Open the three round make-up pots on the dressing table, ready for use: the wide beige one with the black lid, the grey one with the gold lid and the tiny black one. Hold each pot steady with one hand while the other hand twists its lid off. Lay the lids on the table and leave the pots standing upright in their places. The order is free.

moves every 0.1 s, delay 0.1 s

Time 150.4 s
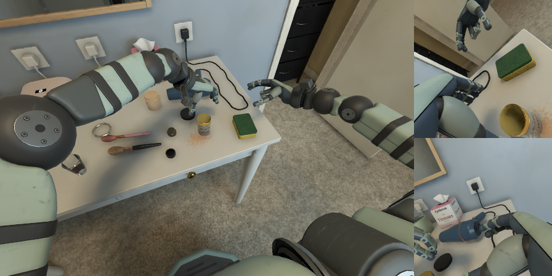C552 R536598372406534496495500600072t513497605i520581606m505581606r492534556e613575285 L495603364500600500419500442081t513510603i518411604m503411605r489412602e446541286

Rt500498500i499503500m500502500r500499505 Lr500499500
Rt500495499i498505499m499504499r499502524
Rt500494499i498506499m498507500r498526543
Rt500495499m498506500r497550540
Rm499504500r499548521
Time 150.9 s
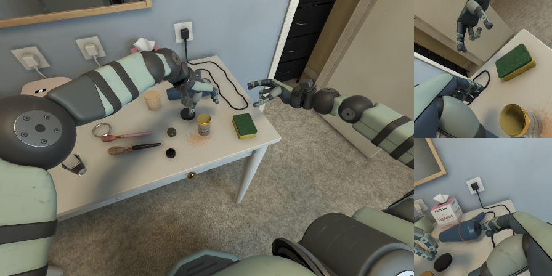C552 R536598372406534496495500600080t512491604i518588605m504587605r490545592e613575285 L495603364500600500419500442081t513510603i518411604m503411605r490410602e446541286

Rr500533503
Rr500515498
Lt500498501
L500501498t500492501i500504501m500503500r500504500
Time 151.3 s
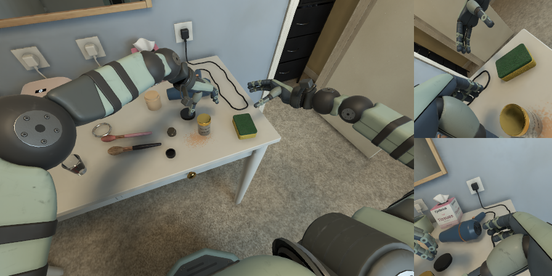C552 R536598372406534496495500600080t512490603i518589604m503589605r489589602e613575285 L495603364500600500419500442081t513510603i518411604m503411605r490410602e446541286

Rr500501500 L500504498t500489501i500507501m500507500r500507500
L501509497t500488501i500509501m500510500r500510500
L502515496i500506500m500511500r500510500
L502518495i500504500m500504500r500505500
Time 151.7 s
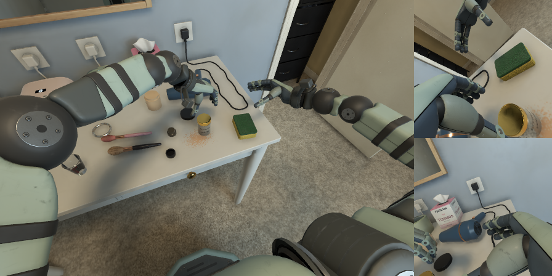C552 R536598372406534496495500600080t512490603i518589604m503589605r489590602e613575285 L496606363500600500419500442067t513499605i518420606m503419605r490419602e446542286

L502518495i500504500m500504500r500504500
L501516497t500504499i500501500m500501500
L501514497t500501500i500504500m500505500
L500511498t500502499i500501500m500501500
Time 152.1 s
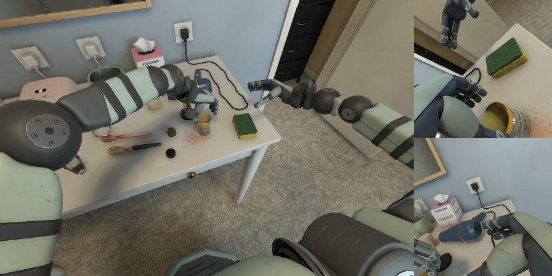C552 R536598372406534496495500600080t512490603i518589604m503589605r489590602e613575285 L497614362500600500419500442061t513498605i517423606m503424605r490424602e446545287

L499507499t500499499i500502500m500501500
L499504499t500499499
Lt500497500i500502500m500501500
Lt500490501i500506500m500503500
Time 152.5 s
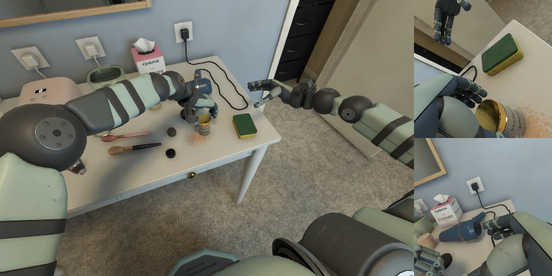C552 R536598372406534496495500600080t512490603i518589604m503589605r489590602e613575285 L497617362500600500419500442059t513497604i517426606m503426605r490424602e446546288

Lt500498500i500501500m500502500r500502500
Lt500497500i500503500m500505500r500505500
Lt500498500i500504500m500505500
Lt500497500i500504500m500505500r500505500
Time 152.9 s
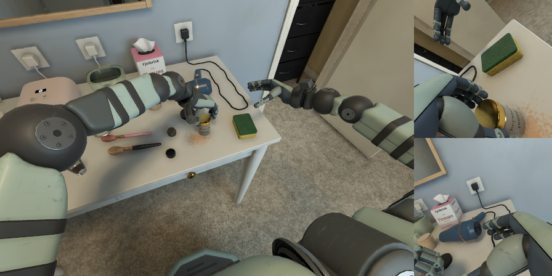C552 R536598372406534496495500600080t512490603i518589604m503589605r489590602e613575285 L497617362500600500419500442050t513492605i517429606m503430606r490427602e446546288

Lt500497500i500504500m500505500r500505500
Lt500497500i500505500m500505500r500505500
Lt500497500i500505500m500505500r500505500
Lt500501500i500506500m500500499r500505500
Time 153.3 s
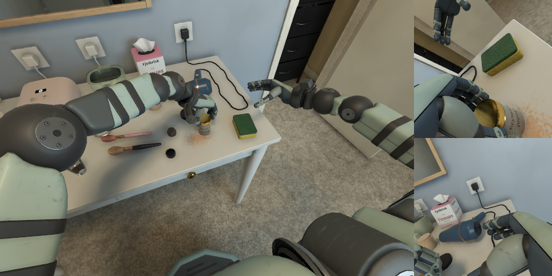C552 R536598372406534496495500600080t512490603i518589604m503589605r489590602e613575285 L497617362500600500419500442042t513490605i517435606m503435606r490433602e446546288

Lt500497499i500502499m500501499r500506500
Lt500489499i500504499m500503499r500506500
Lt501481497i500507498m500505499
Lt501482497i500509499
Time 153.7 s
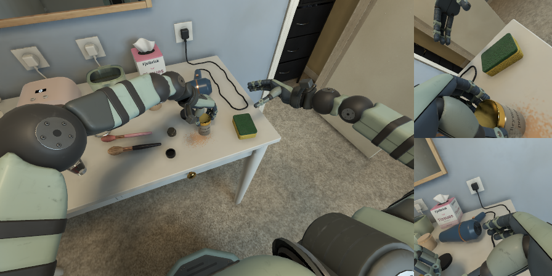C552 R536598372406534496495500600080t512490603i518589604m503589605r489590602e613575285 L497617362500600500419500442041t513489605i517437605m503436605r490439602e446546288

Lt501482497i500510499m500508499r500503499
Lt500483497r500504499
Li499510498
Li499509498r500503499
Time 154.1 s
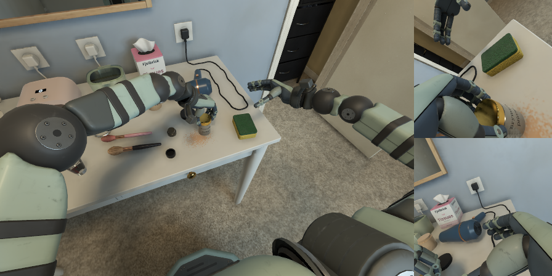C552 R536598372406534496495500600080t512490603i518589604m503589605r489590602e613575285 L497617362500600500419500442038t514487605i518438606m503436605r489441602e446546288

hold
hold
L500497498
L500495498
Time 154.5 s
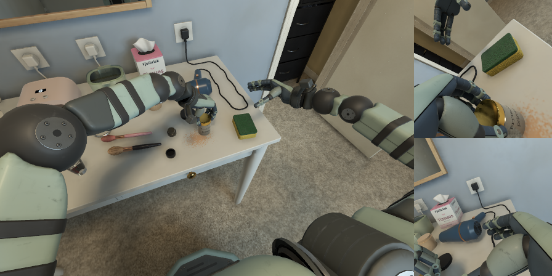C552 R536598372406534496495500600080t512490603i518589604m503589605r489590602e613575285 L497617362500600500419500442038t514488605i518438605m503436606r489441602e446546288

L499491499
L499488499
R499499498 L499484498t498482497m501507498r501502500
R496500498500500501500 L499483498
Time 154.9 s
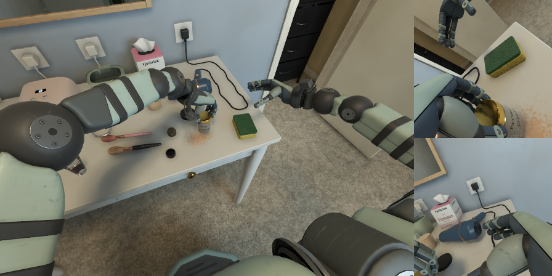C552 R536598372406534495495500600080t512490603i518589604m503589605r489590602e613575285 L497613362500600500419500442038t514488605i518438605m503436605r489441602e446544287

R489502496500499502500 L496484497
R481504494500498504500 L492486496500502500500
R471507491499498506500 L487488494500503500500
R463509488499497507500 L483492493500504500500
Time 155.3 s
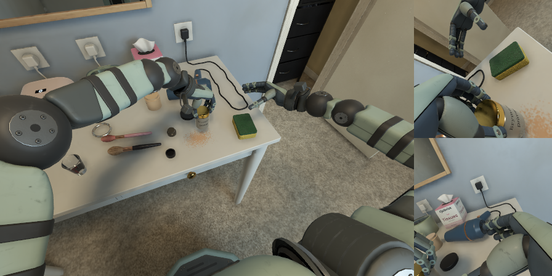C552 R528600370404529493493501600080t512490603i518589604m503589605r489590602e612573288 L494607361500600500417500444038t513488605i518439605m503436605r490440602e443540285

R459510488499497508500 L479494492500505500500
R457510487499497508500 L478495491500506500500
R458510487499497509500 L478495492500506500500e482499497
R458510487500497509500 L478494491500506500500
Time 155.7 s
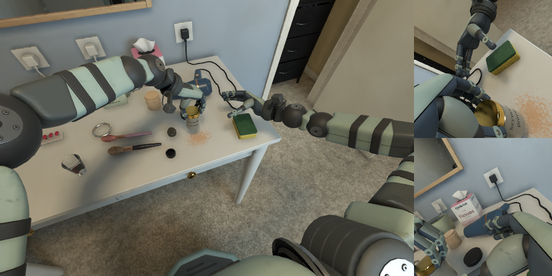C552 R511604365402517488488501599080t512490603i518589604m503589605r489590602e604567301 L485605358500600500413500451038t512488605i518439605m503436605r490440602e436538283

R457511488500497509500 L477494491500506500500
R458510488499497509500 L478494492500506500500
R462509488499497508500 L480495492500505500500
R468507490500497506500 L483496493500504500500
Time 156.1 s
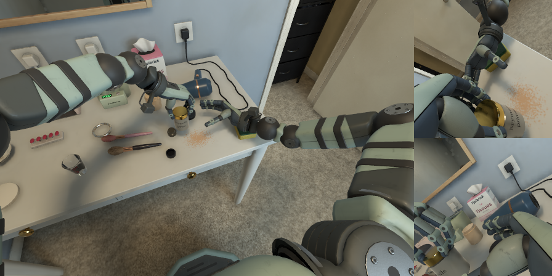C552 R493609360402505483483501599080t512490603i518589604m503589605r489590602e591570314 L477603355500600500409500458038t512488605i518439605m503436605r490440602e430536281

R477505493500498505500 L489496494500503500500
R486502495 L493498496500502500500
R494501497500500501500
L499499498
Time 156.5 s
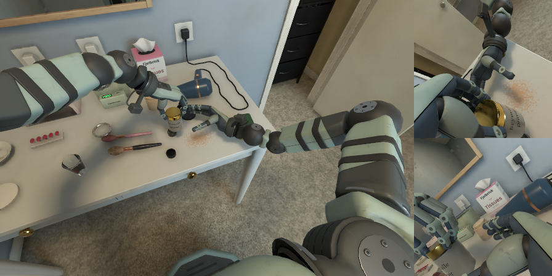C552 R486610359402500481481500598080t512490603i518589604m503589605r489590602e585573318 L473602354500600500408500461038t512488605i518439605m503436605r490440602e428535280

R500499499
hold
R499499499t500502501i500495501m500498500r500498500 Lt501482497
R496499498t500504501i500494501m500495500r500495500
R491499497t500505501
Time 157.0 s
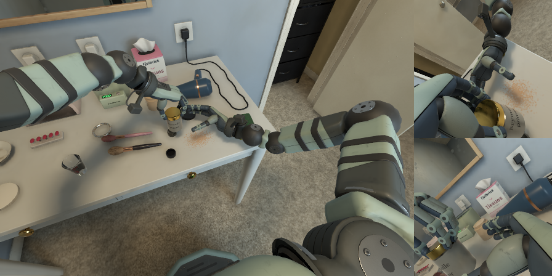C552 R486610359402500481481500598080t512490603i518587605m503589605r489590602e585573318 L473602354500600500408500461038t513488605i518439605m503436605r490441602e428535280

R483499495t500505501m500495500r500495500
R477500494t500504501i500497500m500499500
R474500493t500499500i500499500m500499500r500499500e482507509
R474500493t500501500i500498500m500497500r500497500
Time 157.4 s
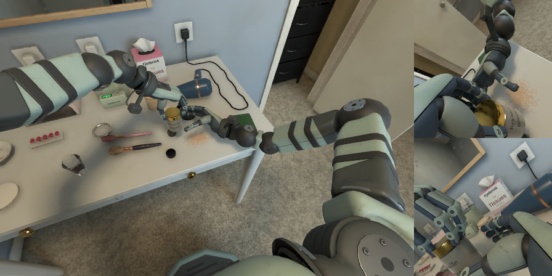C552 R480610357402500481481500598075t512495605i518582605m503584605r489583602e581573321 L473602354500600500408500461038t513488605i518439605m503437605r490441602e428535280

R477500494t500504500i500496500m500493500r500495500
R480499495t500508500i500495500m500495500
R484499495t500508500i500495500m500495500r500495500
R487499496t500502499i500496500m500495500r500495500
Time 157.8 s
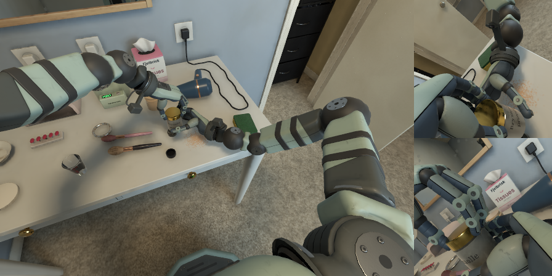C552 R469610355402500481481500598063t513501605i518577605m503578605r489579602e573575324 L473602354500600500408500461038t513488605i518439605m503437605r490441602e428535280

R491499498t500502499m500496500
R495499498t500501500i500498500m500499500
R498499498t500509500i500494500m500497500
Rt500501500i501500500m500499500
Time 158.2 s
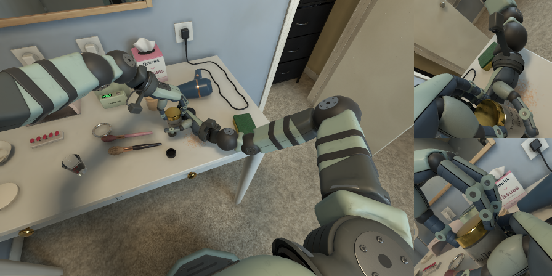C552 R466610355402500481481500598057t513504604i517574605m503574605r490574602e571575325 L473602354500600500408500461038t513488605i518439605m503437605r490441602e428535280

Ri500499500 Lt499482497m501508498r501503499
Rt500501500i500498500m500497500r500496500
Rt500505500i500495500m500495500r500495500
Rt500505500i500495500m500495500r500495500
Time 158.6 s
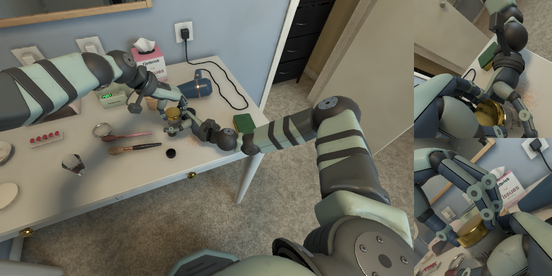C552 R466610355402500481481500598049t513508605i518569605m503570605r490571602e571575325 L473602354500600500408500461038t513488605i518439605m504437605r490441602e428535280

Rt500505500i500495500m500495500r500495500
Rt500504500i500495500m500495500r500495500
Rt500504500i500495500m500495500r500495500
Rt500504500i500495500m500495500r500495500
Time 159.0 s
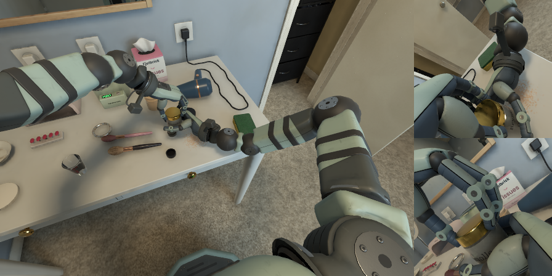C552 R466610355402500481481500598037t513514605i518563605m504564605r490565602e571575325 L473602354500600500408500461038t513488605i518439605m504437605r490441602e428535280

Rt500504500i500495500m500495500r500495500
Rt500504500i500495500m500495500r500495500
Rt500504500i500495500m500495500r500495500
Rt500499500i500499500m500495500r500495500
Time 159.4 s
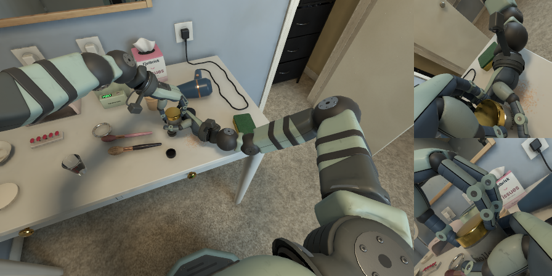C552 R466610355402500481481500598029t513517605i518558606m504559605r490560602e571575325 L473602354500600500408500461038t513488605i518439605m504437605r490441602e428535280

Rt500499500m500495500r500495500
Rm500495500r500495500
Rm500495500r500495500
Rm500495500r500495500
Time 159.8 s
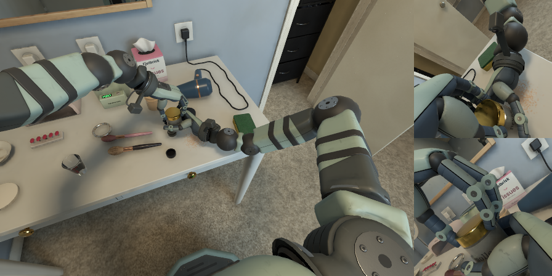C552 R466610355402500481481500598026t513516605i518558606m504552605r490553602e571575325 L473602354500600500408500461038t513488605i518439605m504437605r490441602e428535280

Rm500495500r500499500
Rm500495500
Rm500494500
Rt500506499i500497499m500499499r500498499
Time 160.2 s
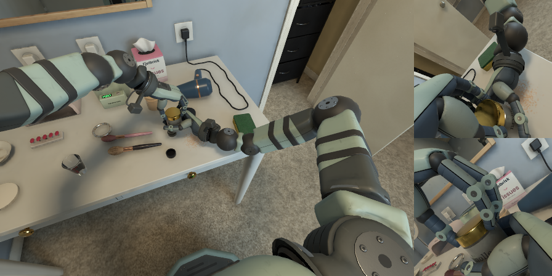C552 R466610355402500481481500598024t513515605i518558606m504547606r490552602e571575325 L473602354500600500408500461038t513488605i518439605m504437605r490441602e428535280

Rt500513498i500494499m500498498
Rt501519496i500491498m500496497r500498499
Rt501517496i499491498m500495497r500498499
Rr500497499
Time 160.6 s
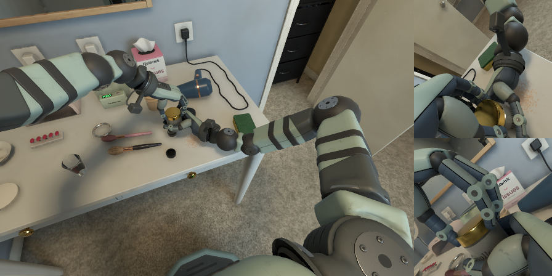C552 R466610355402500481481500598017t513521604i518555605m503546605r489551602e571575325 L473602354500600500408500461038t513488605i518439605m504437605r490441602e428535280

Rt501513497
Ri500492498
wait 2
Rt501523493i500487496m501494498r501497499 Lt500472493i499513497m500511496r500504499
Rt502529489i499484494m501492497r501496499 Lt501465489i499517495m500513495r500505499
Rt503529488i499484494 Lt501465488i499518495
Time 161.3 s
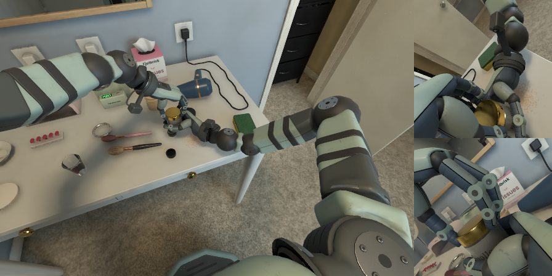C552 R466610355402500482482500598014t513522603i518553604m504546604r490551601e571575325 L473602354500600500408500461037t513487605i518439605m503437605r490441602e428535280

Rt503528489m500492496r500495499 Lt501464488i499519495m501515495
Rt502526490 Lm501516495r501506498
hold
hold
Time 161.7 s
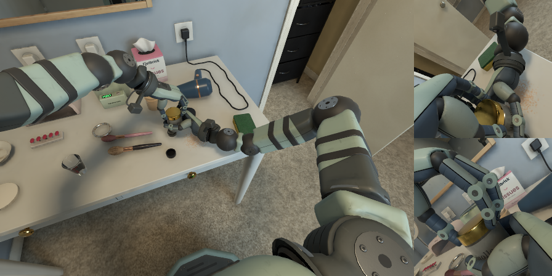C552 R466610354402500482482500598012t513523602i517552603m504545603r489550601e571575325 L473602354500600500408500461036t513487605i518439605m503436605r489441602e428535280

L499499499500498500500
Rt502527490i500486496r501495498 L500499499500495500500
L500498498501493500500
L499498498501492500500
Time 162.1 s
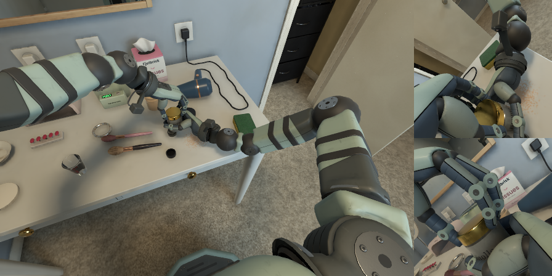C552 R466610355402500481481500598012t513523602i518553604m504545603r490549601e571575325 L474602354500600500410500456036t512487605i518439605m503436605r489441602e427534279

L499499499500492500500
L499499499500492500500
L499499500500491501500
L499499499500491501500t506463488r501506499
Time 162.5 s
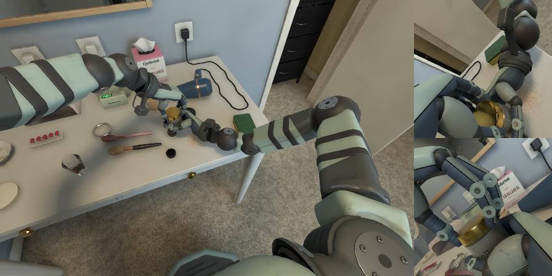C552 R466610355402500481481500598013t513523602i518553604m504545603r490549601e571575325 L474602354500600500416500446037t509487604i518440605m504436605r490440602e427532278

L499499499501491500500
L499499500501491500500
L498499500500491500500t510463488r501507498
L499499500500490500500
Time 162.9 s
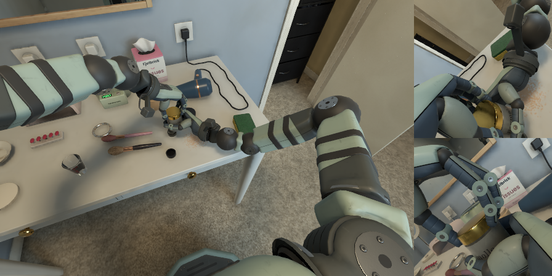C552 R466610355402500480480500598012t513524602i518553604m504545603r490549601e571575325 L474602354500600500423500437036t507488604i519441605m504436605r490439603e427531277

L498499500500490500500t512463488
L498499500500490501500t513462488
L498499500500492501500t514462487r500507498
hold
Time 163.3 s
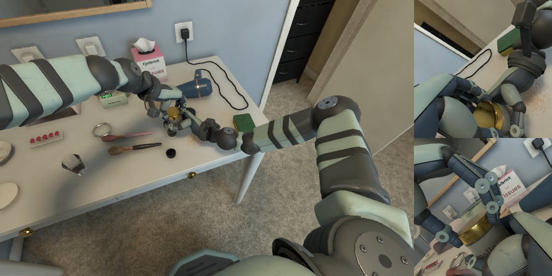C552 R466610354402500480480500598011t514525602i518553604m504544603r490548601e571575325 L474602354500600500429500429036t507488604i519441605m505436605r490439602e428530276

Rt501525491i499485495m500495498 Lt515462487
hold
hold
L498499499500495500500
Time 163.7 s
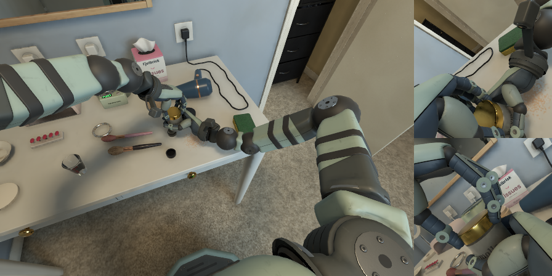C552 R466610354402500479479500598010t513525602i517552603m503543603r490548600e571575325 L474602355500600500430500428037t509488605i519441605m505436605r490439602e428529276

L498499499501492500500t514462486
L498499500501489501500
L498499500500488501500
L497499500500488501500t504470489m499516494r501508498
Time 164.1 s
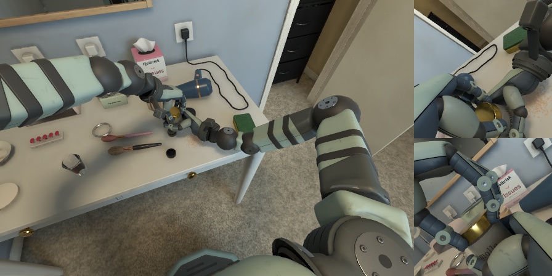C552 R466610354402500480480500598009t512525602i517552603m503543603r490547600e571575325 L475602355500600501439501421017t524473602i518446604m504440604r490440602e429528276

L496500500500489501500t494476490i499517494m500514497r500504499
L495501499500492500500t492490497i499515495m500512498r500503500
Li499515495m500512498
L495501498499498501500t495492497i500515494m500512497
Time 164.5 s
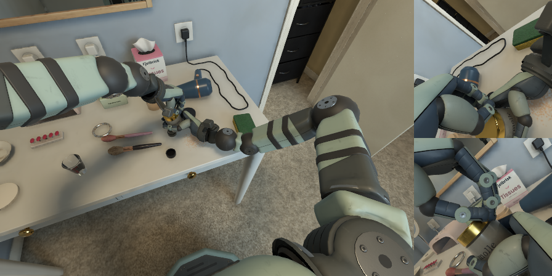C552 R465611354402501480480500598009t511525602i516552603m503542602r490546600e570575325 L475601355501600501447502415000t521457597i516452604m504446605r490445601e430527275

Rt504525491i500485494m501497499 Lt496489495i500517493m500514496r500503499
Lt497489494m500512496
L496501499t496493497i498513495m500510496r500501500
Rt505525491i501487496 L497501501t493510504i498499499m500498499r500493501
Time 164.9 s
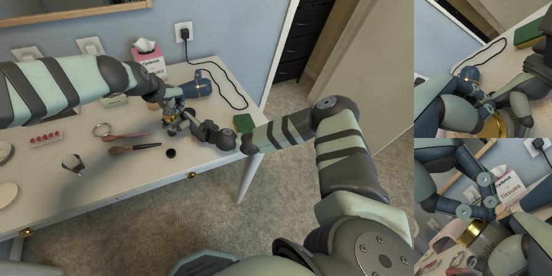C552 R465611354402501481481500598009t511525602i516551602m504542603r490546600e570575325 L475601356500600501447501415000t521457598i520453605m503447606r490446601e431527275

L498498502t492529507i499483501m500486500r500487501
L499493502t492534506i500481501m500487500r500488501
L498487501t491538505i499481501m500485500r500489500
L497483499t490531502i499493500m500495500r500497500
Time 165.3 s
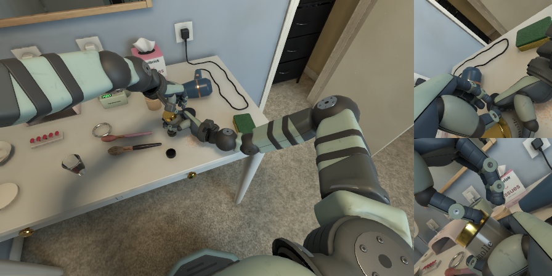C552 R465611354402501481481500598009t512525602i517551603m504542603r490546600e570575325 L476598357500600500448500415031t520477603i519434606m503434605r490433602e432526275

L496481499t488518501i499504500m500505500r500506500
L500482499t495503500i500504500m500504500r500504500
L500488499t501496500i500498500m500499500r500498500
L500495498t503498500i500492500m500492500r500492500
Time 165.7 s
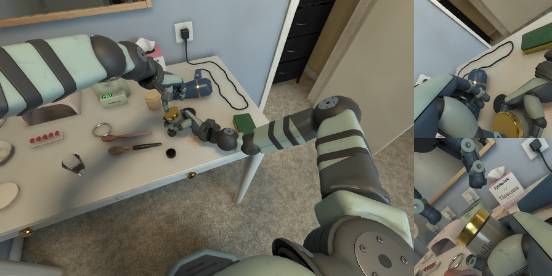C552 R466610355402500482482500598008t513525602i517551603m504542603r490546600e571575325 L475592357500600500448500415046t510493605i518435606m503435606r490435602e433524273

Lt502503500i500490500m500490500r500490500
Lt501508500i500489500m500489500r500489500
Rm500498500r500498499 Lt501509500i500491500m500490500r500490500
Lr500494500
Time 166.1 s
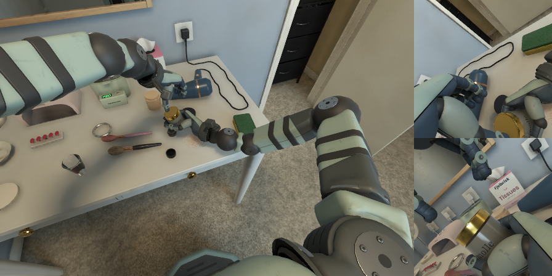C552 R466610355402500481481500598009t513525602i517551603m504542603r490546600e571575325 L475591357500600500448500415065t512499605i518422606m503422606r490421602e433524273

hold
R499499499499500500500 L498498498502501500500
R499498498498500500500 L496496496505503500500
R499497497496501500500m500496498r500499500 L492493492509507500500
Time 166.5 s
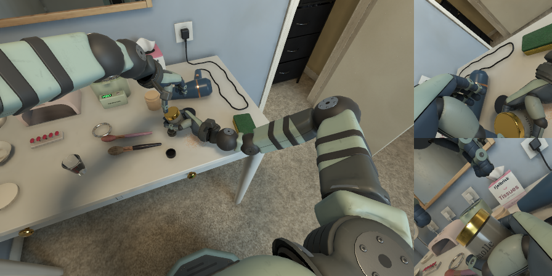C552 R466610354402500481481502598009t513525602i517551603m504543604r490546599e571575325 L474591357500600503446503416070t513502605i518420606m503419606r490419602e431523272

R498497496492501501500 L488490488515512500500e471496485
R498497496489501501500 L485488486520516500500
R498496496488502501500 L484488485524519499500
R498496495487502502500 L486493486526521499500
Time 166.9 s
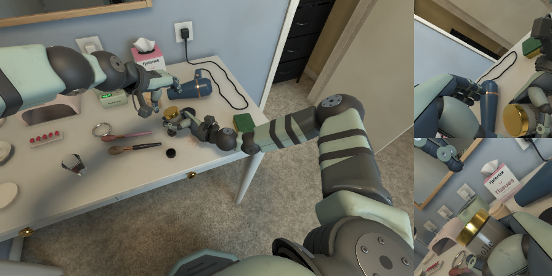C552 R466609354401495484483516597009t513525602i517551603m504542603r490546600e572573325 L469586353504595530430524433070t513502605i518420606m503419606r490419602e417521264

R498496495486502502500 L489501489526521500500
R498496496486502501500 L492508492525521500500
R498496496487502501500 L495513494525521500500
R498496495487502502500 L497515495526521500500
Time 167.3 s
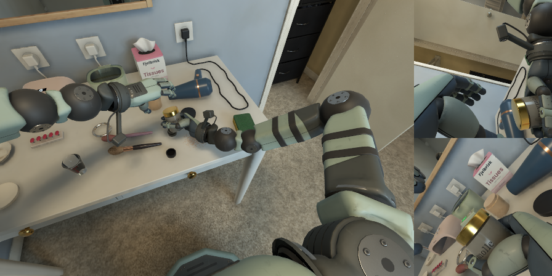C552 R465607352401490488486535593009t513525602i517551603m504542603r490546600e573571325 L466588350519577560415543471070t513502605i518420606m503419606r490419602e403530262

R498497495487502502500 L497516496526521500500
R499496496487501502500 L497515497525519500500
R499496496488501501500 L497513497523517500500
R499497496491501501500 L499509497518514500500
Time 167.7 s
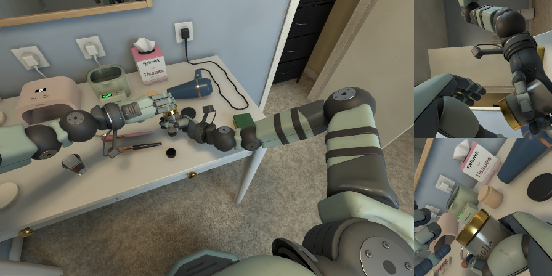C552 R464606351401485493486551585009t513525602i517551603m504542603r490546600e574568324 L466594350538552576412546512070t513502605i518420606m503419606r490419602e397545266

R499498497495501501500 L499506498511509500500
R500498498 L500503498506505500500
R500499498499500500500
R500499499
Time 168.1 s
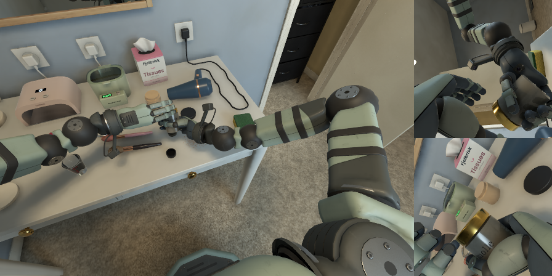C552 R464605350401484495487555582009t513525602i517551603m504542603r490546600e574568324 L465596349545544578414544525070t513502605i518420606m503419606r490419602e396550268

R500499499
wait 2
L502501502t500498500m500502500r500501500
L504502505t500495500i500503500m500504500r500504500
L506504509m500504500
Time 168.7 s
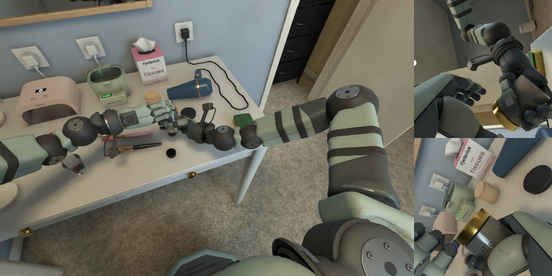C552 R464605350401484495487556582009t513525602i517551603m504542603r490546600e574567324 L466596350545544578414544525069t513501605i518420606m503420606r490420602e397551270

L508507512m500504500r500503500
L510508514t500498500i500499500m500501500r500502500
L511508515t500490500i500504500m500503499
L510508514t499500500i500501500m500501500
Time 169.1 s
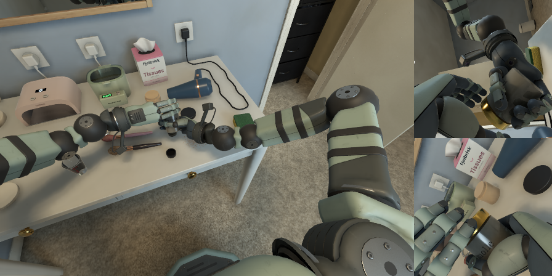C552 R464606350401484495487556582009t513525602i517551603m504542603r490546600e574567324 L469599356545544578414545525061t513497605i518422606m503424606r490424602e402555275

L509508513t500497500m500501500
L507505510t500504499i500500499m500499500
L504503506t500503500
L502501502
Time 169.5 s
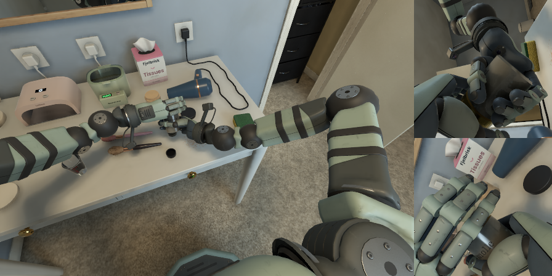C552 R464606350401484495487556582009t513525602i517551603m504542603r490546600e574567324 L473602362545544578414545525057t513495604i518424605m503425605r490424602e405559278

hold
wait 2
Lt500497500i500505500m500504500r500503500
Lt500496500i500507500m500505500r500504500
Lt500496500m500505500r500505500
